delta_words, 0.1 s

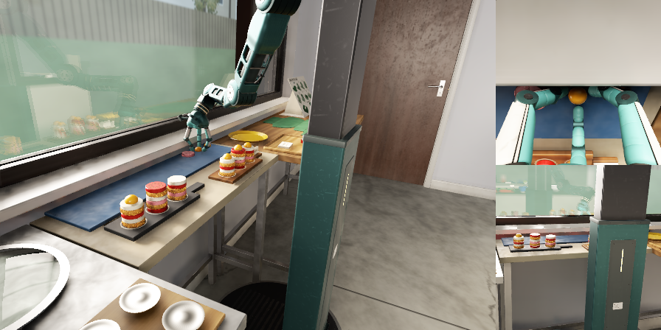R -199 400 1281, 0 100 0, 82 0 58, 38, tips 0 -28 152, 24 14 153, -23 13 153. Base. Camera 426, 2 35 94, 100 -4 0

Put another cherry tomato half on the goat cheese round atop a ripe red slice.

R right 0 tipaway 0 close 11t500503499i495497498m505497498 B500500500
